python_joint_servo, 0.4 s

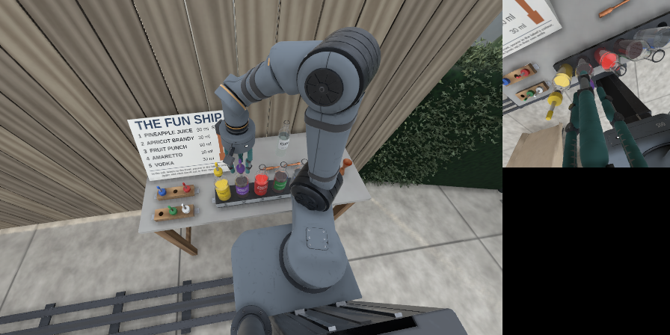R joints 15 -60 4 127 -15 57 9, 391 140 257, 0 1 -100, 34 -94 -1, 46. Torso joints 818. Camera 9 158 839, 54 -8 -84, -15 -99 0
arm.servo_j([0.259, -1.039, 0.068, 2.222, -0.258, 0.992, 0.165])
arm.gripper.move(0.046)
torso.move(0.818)

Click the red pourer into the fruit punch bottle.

arm.servo_j([0.208, -0.985, 0.011, 1.986, -0.375, 1.349, 0.047])
